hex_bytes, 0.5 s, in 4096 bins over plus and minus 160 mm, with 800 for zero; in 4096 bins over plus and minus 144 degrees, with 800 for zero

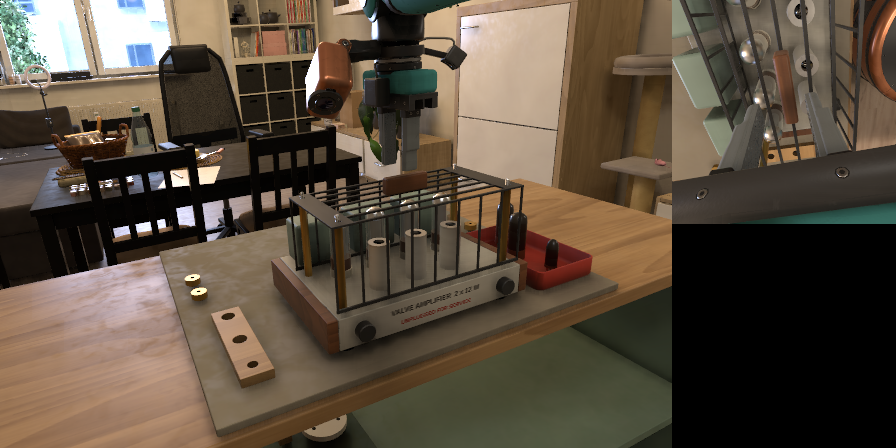R 81 153 669, 0 100 0, 48 0 -88, 39. Camera 399, -2 35 94, 100 6 0

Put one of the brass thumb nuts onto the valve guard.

3B64528D07FE802722A62
